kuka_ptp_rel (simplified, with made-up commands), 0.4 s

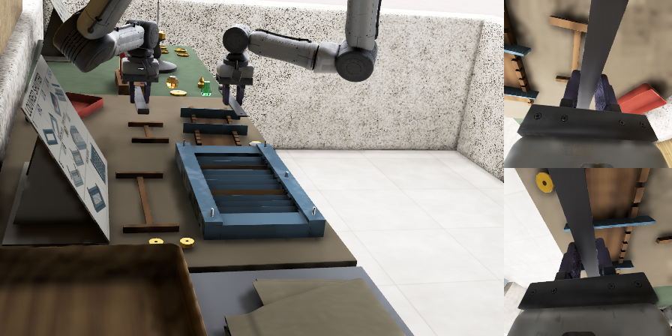R joints 13 23 -44 103 26 -96 65, 383 -137 911, 0 0 -100, 32 95 0, 27. L joints 30 21 -56 87 36 -89 30, 465 110 911, 0 0 -100, 32 95 0, 27. Torso joints 557. Base. Camera -1170 836 1412, 77 -53 -36, -53 -84 9

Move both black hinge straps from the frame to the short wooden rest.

R: PTP_REL {A1 0.43, A2 -0.02, A3 0.14, A4 -0.33, A5 0.14, A6 0.01, A7 -0.24}
R: GRIP(0.3)
L: PTP_REL {A1 0.43, A2 -0.31, A3 0.07, A4 -0.57, A5 0.05, A6 0.09, A7 -0.23}
L: GRIP(0.0)
SET_base({forward 14.0, left -5.3, turn_left 0.01})
